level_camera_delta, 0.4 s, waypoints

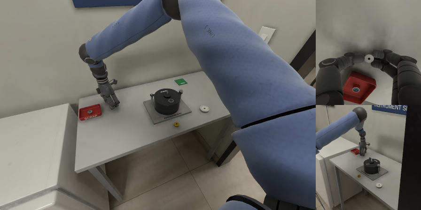R -306 564 608, 0 100 0, 75 0 -66, 15, tips 0 -21 158, 15 17 160, -15 17 160. Base. Head -13 43. Camera 570, 0 68 73, 100 0 0

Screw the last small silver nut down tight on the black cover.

R500500500500500500485t500506497i500497498m500495497 B500500500
